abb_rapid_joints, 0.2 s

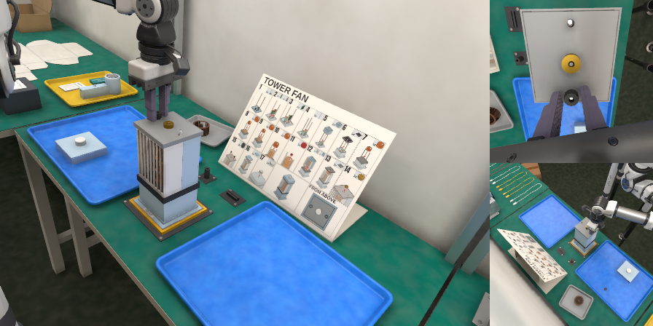R joints -60 101 82 140 77 87 11, 546 -59 250, 1 0 -100, -100 2 -1, 25. Torso joints 681. Base. Camera 36 -550 607, 74 38 -56, 52 -84 13
MoveAbsJ [-60.2,100.7,81.7,139.5,77.3,87.2,11.1], vmax, fine, tool0;
g_MoveTo 25.3;
Set_torso [680.9];
Set_base [0.0,0.0,0.0];

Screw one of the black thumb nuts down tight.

MoveAbsJ [-60.2,100.6,81.8,139.4,77.3,87.3,11.4], vmax, fine, tool0;
g_MoveTo 0.3;
Set_base [-0.1,0.1,0.0];
